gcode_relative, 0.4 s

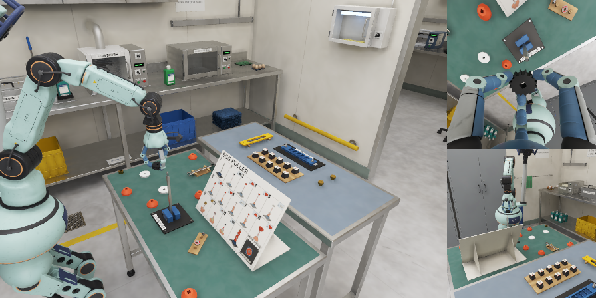R 426 -228 277, 1 0 -100, -89 -46 -1, 43, tips 0 -26 146, 26 15 146, -28 17 146. Base. Camera 78 -1210 902, 49 73 -48, 83 -55 1

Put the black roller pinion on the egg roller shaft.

G91 G1 X-3.9 Y-15.4 Z-2.6 A0.0 B0.0 C0.0 S28.7
